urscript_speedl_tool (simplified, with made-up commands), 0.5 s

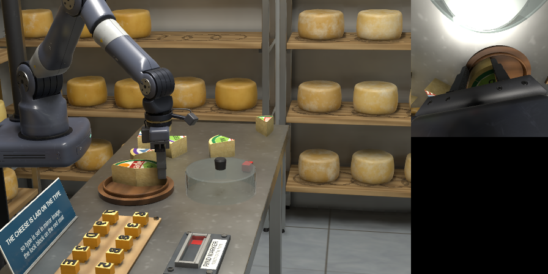R -128 611 1626, 1 100 0, 5 0 -100, 54. Base. Camera 655, -1 31 95, 100 3 0

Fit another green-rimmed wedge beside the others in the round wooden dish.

speedl(in_tool([0.033, -0.038, -0.080, -0.02, 0.00, 0.17]), a=5)
rq_move(57)
set_base([0.000, 0.000, 0.000])
